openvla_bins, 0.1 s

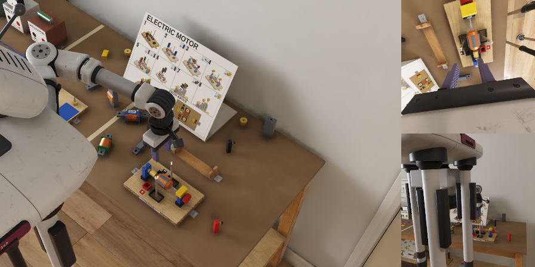R -120 58 1639, -5 63 78, -63 59 -51, 43. Base. Camera 2277, 5 -63 -77

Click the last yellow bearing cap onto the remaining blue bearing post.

128 128 128 128 128 128 100 131 143 128
